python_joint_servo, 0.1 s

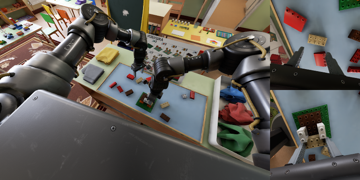R joints 92 -3 -113 108 -67 -5 -59, 403 -6 101, 0 0 -100, 98 -19 0, 57. L joints 94 12 -123 77 -59 10 33, 596 154 88, 0 0 -100, -83 56 0, 63. Torso joints 732. Base. Camera 128 22 672, 47 16 -87, 33 -95 0
right.servo_j([1.613, -0.046, -1.976, 1.889, -1.169, -0.095, -1.038])
right.gripper.move(0.057)
left.servo_j([1.643, 0.207, -2.148, 1.348, -1.031, 0.177, 0.577])
left.gripper.move(0.063)
torso.move(0.732)
base.move(0.000, 0.000, 0.000)

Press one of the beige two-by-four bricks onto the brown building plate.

right.servo_j([1.614, -0.053, -1.978, 1.887, -1.175, -0.094, -1.032])
right.gripper.move(0.069)
left.servo_j([1.621, 0.189, -2.136, 1.372, -1.030, 0.143, 0.615])
